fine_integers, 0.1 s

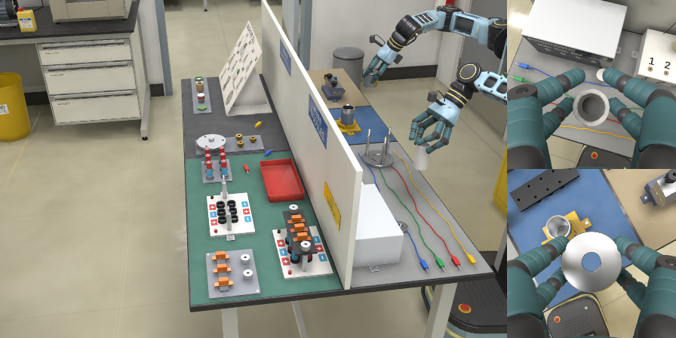R 503 -309 203, 48 -19 -86, -36 -93 0, 42, tips 19 -29 131, 19 29 131, -19 31 130, -19 -31 130. L 483 289 245, 59 25 -76, 38 -93 -1, 16, tips 19 18 129, 19 -14 128, -19 -25 131, -19 25 131. Base. Camera 941 1575 980, 1 -84 -53, -100 0 -2
50294,-30940,20349,28874,-5319,7912,4176,1898,-2884,13061,1857,2912,13084,-1857,3100,13039,-1857,-3136,13046,48307,28912,24478,-27751,-5435,-10107,1578,1857,1821,12902,1857,-1377,12761,-1857,-2524,13082,-1857,2508,13082,0,0,0

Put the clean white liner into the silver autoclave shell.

50261,-30859,20481,28869,-5317,7922,2674,1903,-1652,12817,1957,712,12384,-1757,400,12139,-1757,-336,12046,48287,28982,24484,-27758,-5439,-10101,1556,1857,1803,12896,1857,-1386,12756,-1857,-1226,12769,-1857,1225,12770,266,-1599,108
